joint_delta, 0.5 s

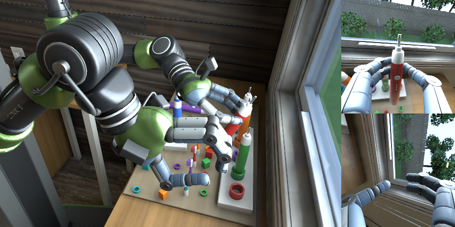R joints 10 -11 141 -1 -105 -3, 501 -299 341, 89 -15 -43, 43 -3 90, 29, tips 0 -24 129, 12 23 131, -12 23 131. L joints -23 -4 106 55 -48 51, 577 -60 264, 86 -32 -39, -34 -94 4, 17, tips 0 16 144, 12 -19 146, -12 -19 146. Torso joints 763. Base. Camera 446 -545 623, -4 80 -60, 100 5 1

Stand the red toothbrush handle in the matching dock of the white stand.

R500500500500500500501t500500500i500500500m500500500 L428520347794680071485t500481491i500517494m500516494 B500500500
